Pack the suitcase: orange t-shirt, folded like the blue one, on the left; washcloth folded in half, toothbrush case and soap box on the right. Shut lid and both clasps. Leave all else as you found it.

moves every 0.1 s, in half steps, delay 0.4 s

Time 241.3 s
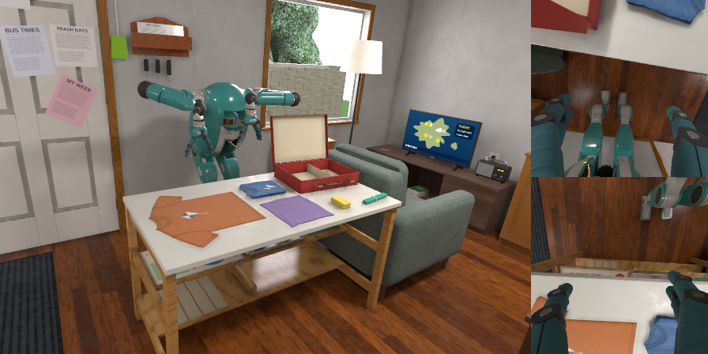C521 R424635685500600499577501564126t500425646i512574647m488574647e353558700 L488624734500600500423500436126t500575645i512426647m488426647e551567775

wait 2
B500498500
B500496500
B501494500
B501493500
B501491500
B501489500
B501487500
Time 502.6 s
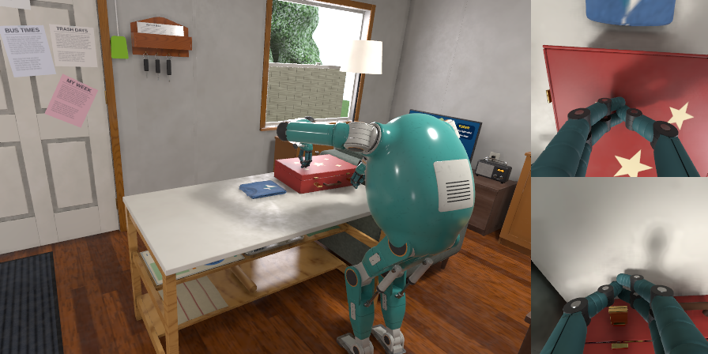C521 R638664674484594530412501453000t500495645i512504646m488504646e709599697 L567644686501600501453500588000t500504643i512499645m488499645e534584618

R495502509 L500510500498500499500
R495502509
R494502511
R494502511
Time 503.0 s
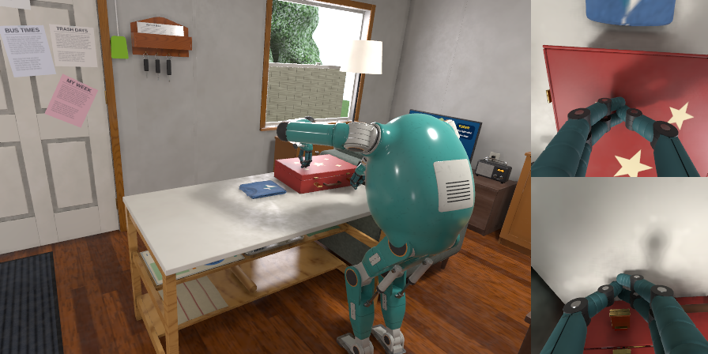C521 R638665676484594530412500453000t500495645i512504646m488504646e710600697 L567644686501600501453500588000t500504643i512499645m488499645e534584618

R494502511
R494502511
R494500511
R494500511
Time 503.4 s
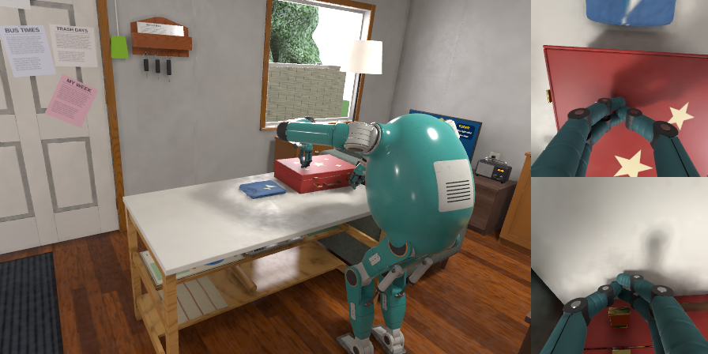C521 R637666678484594530412500453000t500495645i512504646m488504646e710599697 L567644686501600500453500588000t500504643i512499645m488499645e534584618

R495498509t500502499m500496499
R496496505t500501499m500498499
R499494504t500502499m500496499
R499490504t500505497i500496498m500494497
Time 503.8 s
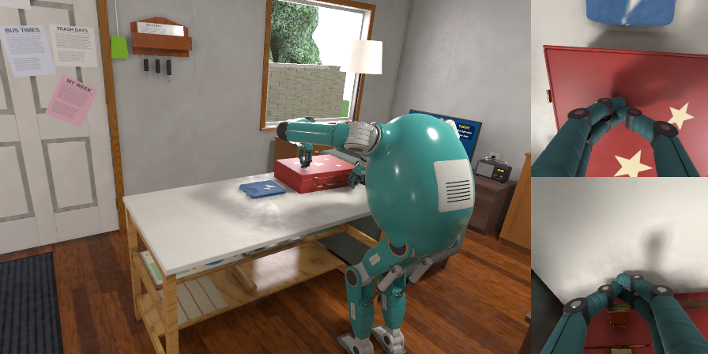C521 R636666680484594530412500453000t500496645i512504646m488504646e710599698 L567644686501600500453500588000t500504643i512499645m488499645e534584618

R499488504t500506497m500493497
R499490504t500507497i500495498m500493497
R499490504t500508497i500494498m500492497
R499488502t500506497i500495498m500493497
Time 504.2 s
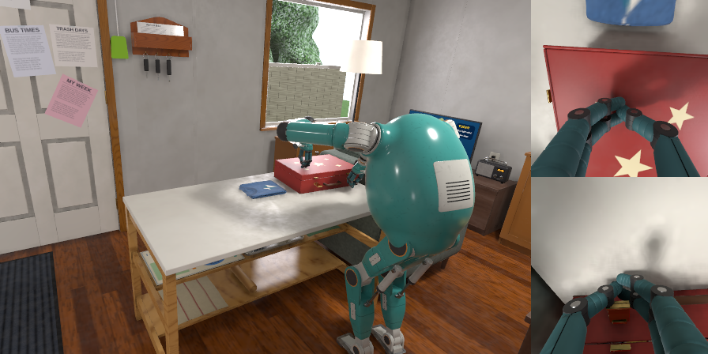C521 R635665681484594530412500453000t500496645i512504646m488504647e709598698 L567644686501600500453500588000t500504643i512499645m488499645e534584618

R500488500t500505498i500496499m500494498
R500490500i500496498
R500490500t500506497i500495498m500493497
R500490500t500502499i500498499m500498499
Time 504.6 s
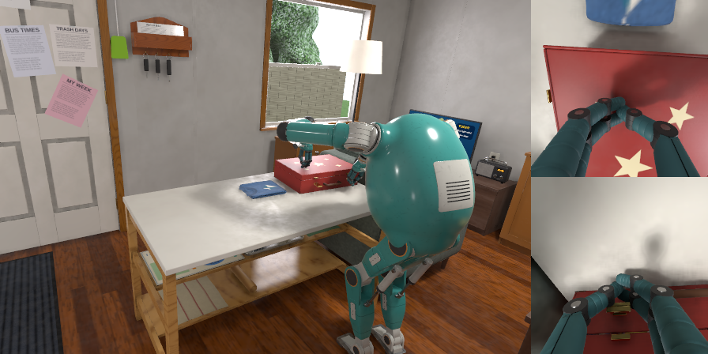C521 R635663681484594530412500453000t500497645i512504646m488503646e709597698 L567644686501600500453500588000t500504643i512499645m488499645e534584618

R499490502t500503498
R499488502t500504498i500497499m500497498
R499488502t500507497i500495498m500495497
R499490504t500508496i500494497m500493496
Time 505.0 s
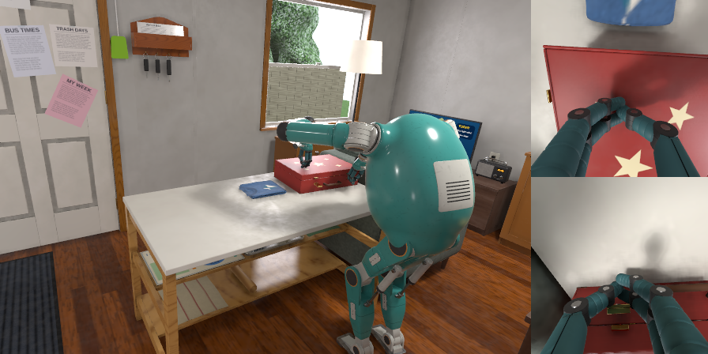C521 R635660681484594530412500453000t500496645i512503646m488502647e709596699 L567644686501600500453500588000t500504643i512499645m488499645e534584618

R497490503t500506498i500496498m500496498
R496490505t500501500i500499500m500499500
R496492505t500501500i500501500
R497492508t500499500m500501500
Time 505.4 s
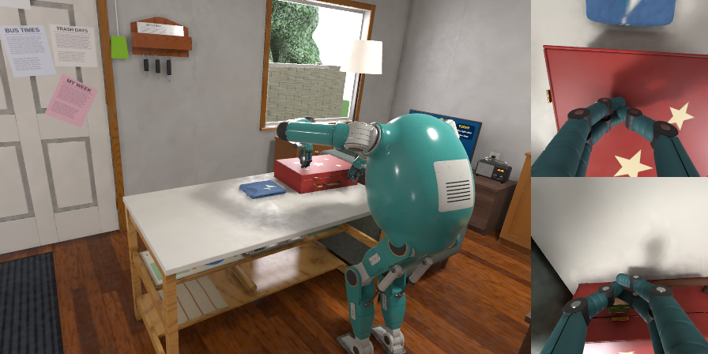C521 R635657681484594530412500453000t500496645i512503646m488503646e709594699 L567644686501600500453500588000t500504643i512499645m488499645e534584618

R497492508
R496492507
R496494507t500501499i500499499m500499499
R495496509m500498499
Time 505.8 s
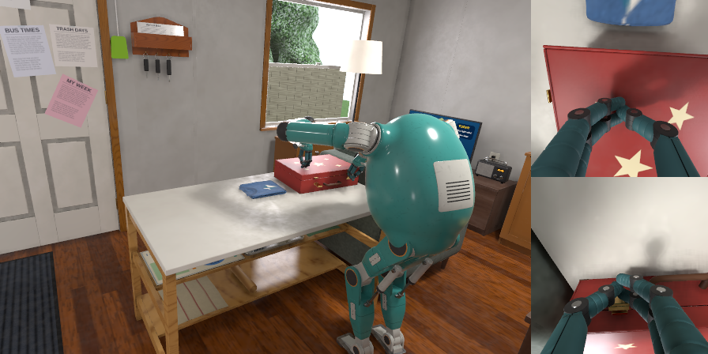C521 R634655682484594530412500453000t500496645i512504647m488504647e709593699 L567644686501600500453500588000t500504643i512499645m488499645e534584618

R496496507t500502499i500498499
Rm500497499
Ri500498500
R500502500m500498500
